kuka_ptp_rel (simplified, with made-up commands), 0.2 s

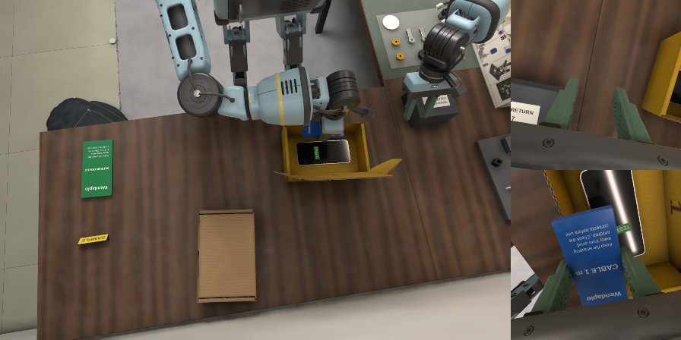R joints 93 0 -82 89 70 -97 6, 415 80 118, -1 0 -100, 98 -17 -1, 54. L joints 80 78 -71 134 55 -70 59, 424 332 143, 43 -2 -90, -2 -100 1, 40. Torso joints 436. Base. Camera 747 -172 1008, -26 5 -96, 16 99 1

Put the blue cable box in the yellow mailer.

R: PTP_REL {A1 0.37, A2 -1.90, A3 -0.46, A4 -2.01, A5 -0.18, A6 0.48, A7 -3.53}
R: GRIP(52.8)
